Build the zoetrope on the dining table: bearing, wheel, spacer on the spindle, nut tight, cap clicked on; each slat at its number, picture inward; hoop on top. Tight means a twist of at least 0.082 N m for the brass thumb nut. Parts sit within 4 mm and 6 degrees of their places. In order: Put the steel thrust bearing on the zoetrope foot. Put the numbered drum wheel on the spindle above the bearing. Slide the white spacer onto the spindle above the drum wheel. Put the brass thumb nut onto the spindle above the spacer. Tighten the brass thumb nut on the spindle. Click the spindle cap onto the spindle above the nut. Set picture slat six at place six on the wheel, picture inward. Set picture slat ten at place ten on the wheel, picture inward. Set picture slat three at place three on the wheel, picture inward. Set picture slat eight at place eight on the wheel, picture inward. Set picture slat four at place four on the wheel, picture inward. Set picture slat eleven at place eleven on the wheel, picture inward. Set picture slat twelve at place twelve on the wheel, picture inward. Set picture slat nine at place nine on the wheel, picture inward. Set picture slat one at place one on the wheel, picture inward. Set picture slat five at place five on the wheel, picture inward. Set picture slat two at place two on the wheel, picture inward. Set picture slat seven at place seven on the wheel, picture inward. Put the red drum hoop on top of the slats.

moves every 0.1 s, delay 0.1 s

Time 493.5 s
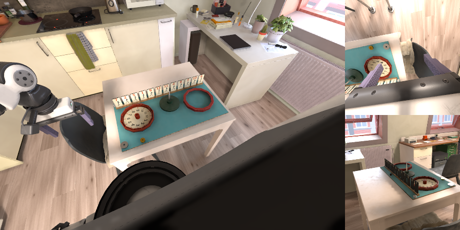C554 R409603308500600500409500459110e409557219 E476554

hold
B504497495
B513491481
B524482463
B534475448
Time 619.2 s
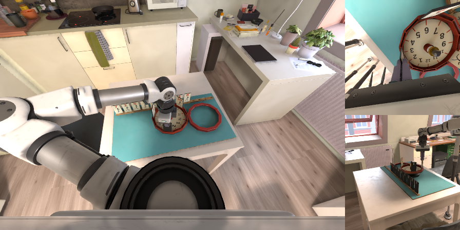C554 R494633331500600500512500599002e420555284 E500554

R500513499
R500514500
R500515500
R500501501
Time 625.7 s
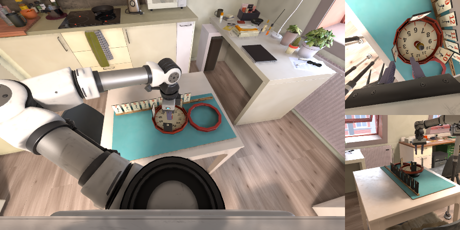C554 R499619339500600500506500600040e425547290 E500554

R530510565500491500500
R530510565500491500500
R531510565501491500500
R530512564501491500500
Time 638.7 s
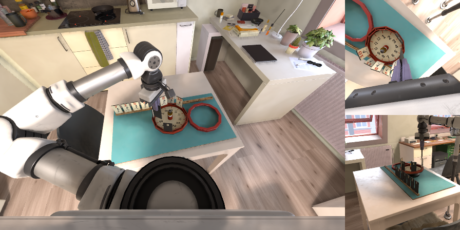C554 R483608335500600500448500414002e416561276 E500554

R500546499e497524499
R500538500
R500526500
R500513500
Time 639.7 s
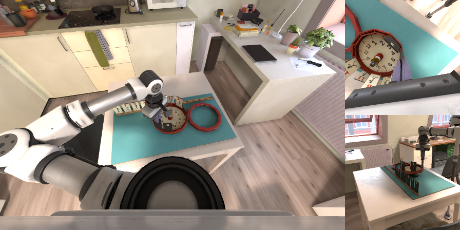C554 R483628334500600500442500419002e414571275 E500554

R502504502
R502505502
R501505501
R501505501
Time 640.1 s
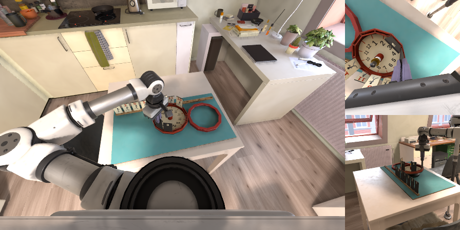C554 R484630334500600500442500419002e415572276 E500554

R500506500
R500506500
R500506500
R500507500
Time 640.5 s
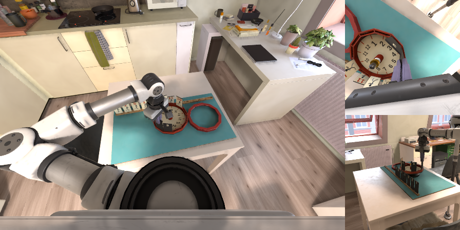C554 R484632334500600500442500419002e415573277 E500554

R500510500
R500512500
R500511500
R500512500
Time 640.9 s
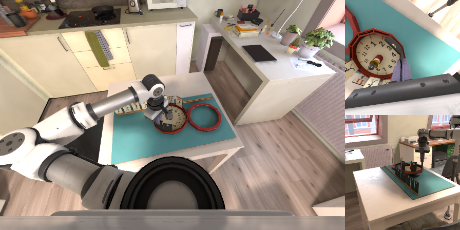C554 R484633335500600500442500419002e415573277 E500554

R500513500
R500513500
R500511500
R500510500
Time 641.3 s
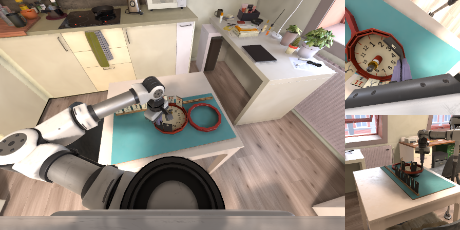C554 R484635335500600501442500419002e415574277 E500554

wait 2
R500507500499500500510
R500504500499500500508
R500501500
R500499500500500500511
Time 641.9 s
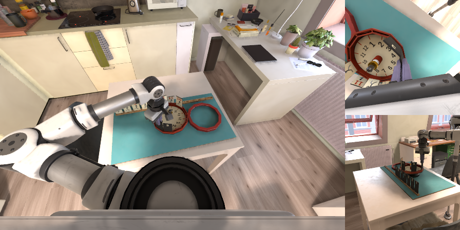C554 R484635335500600500442500419002e415574277 E500554

hold
R500497500500500500530
R500491500
R500483500
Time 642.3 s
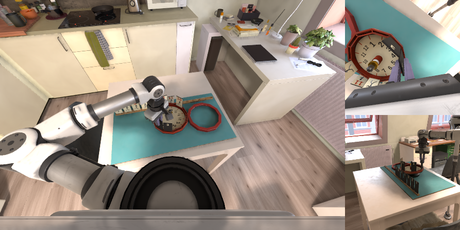C554 R484634334500600500442500419016e415574277 E500554

R500472500
R500464501
R501466506500498500500
R503473514500494500500
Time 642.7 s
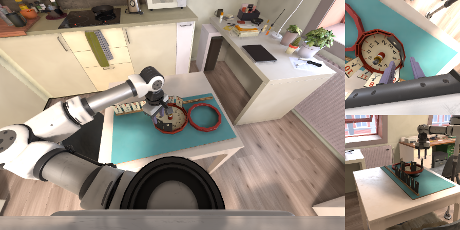C554 R484623335500600500442500419040e415568277 E500554

R507479529500487500500
R511483545500480500500
R515487556500475500500
R516492562500473500500
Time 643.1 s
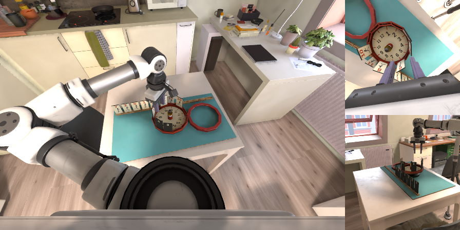C554 R487613346500600500457500410040e420561287 E500554

R516499564500472500500
R516509563500472500500
R514522556501475500500
R511535546501479500500
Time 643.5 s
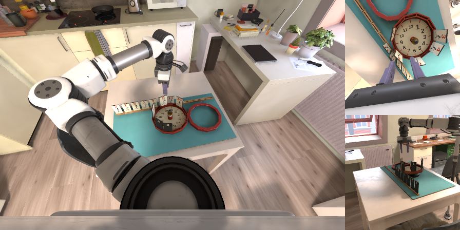C554 R494612372500600499496499400040e433559307 E500554

R507548533501485500500e519526523
R505556522501490501500e513531516
R503554512
R501545504501499500500
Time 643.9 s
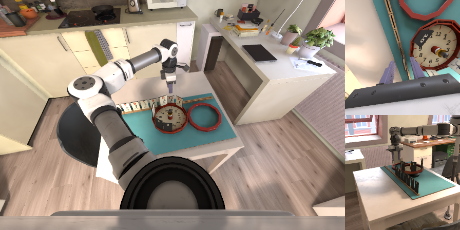C554 R498630388500600499520499402040e442568317 E500554

R499534500
R499523499
R500512500
hold
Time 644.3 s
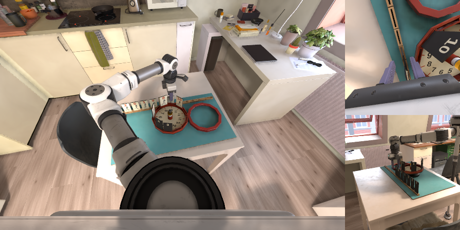C554 R498645389500600500521500402040e443576318 E500554

hold
hold
R501502499500500500484
R501504499500500500460
hold
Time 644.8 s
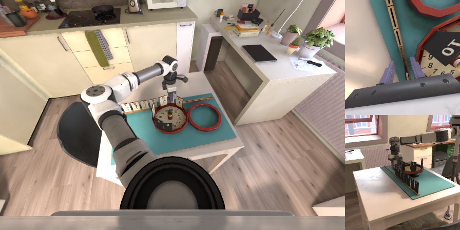C554 R498646389500600500521500402040e443576318 E500554

R501501500
hold
R500500500
hold
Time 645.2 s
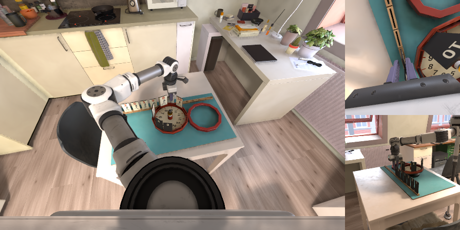C554 R498647389500600500521500402010e443577318 E500554

R500499500
R500492499
R500481499
R501463498500502500500
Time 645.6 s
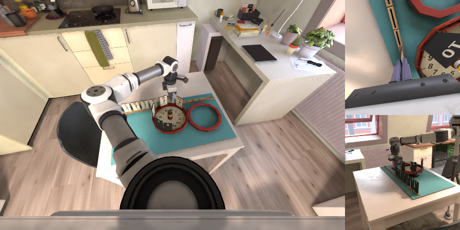C554 R498646388500600500521500402002e443576318 E500554

R503447497500506500500
R508438492500514500500
R513437486499523500500
R519444478499535500500
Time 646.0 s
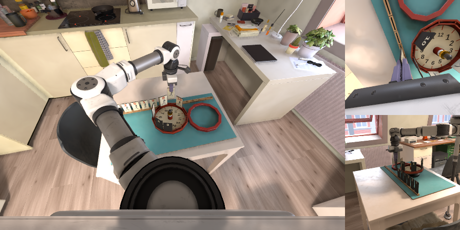C554 R500626387500600501511501401002e443565317 E500554

R525454472500544500500
R528467468500550500500
R529479467499552500500
R527492470499547500500
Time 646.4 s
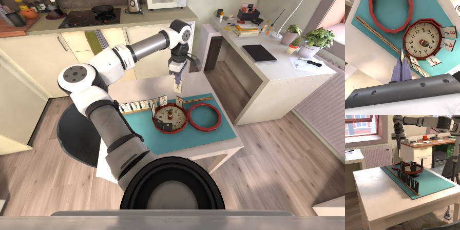C554 R509605375500600501452501412002e443556316 E500554

R522503476500539500500
R515518483500528500500e500516504
R509531490500517500500
R505544495
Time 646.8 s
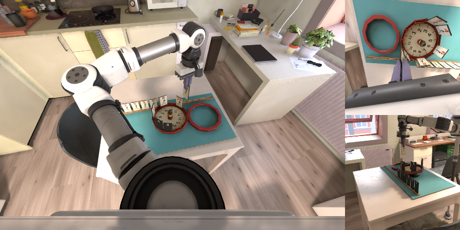C554 R519606365500600500412500453002e444559317 E500554

R502550498500502500500
R500542500
R500527500
R500512500
